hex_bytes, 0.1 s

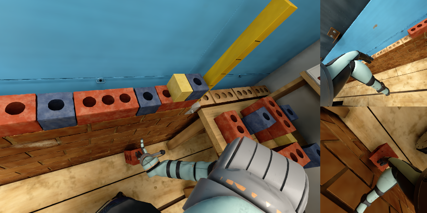R 181 797 257, -34 29 89, 11 96 -27, 81, tips 13 -31 89, 19 104 94, 3 106 92. L -387 65 -350, 0 100 0, 71 0 -71, 81, tips 13 10 103, 18 -89 104, 3 -90 105. Base. Head -49 38. Camera 1068, 31 79 54, 93 -36 0

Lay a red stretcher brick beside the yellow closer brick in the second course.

7FE7F281C83F7FE8000008008008007FE80B7F2800800800800800800800800800000800800800800800800800800800800800800800800
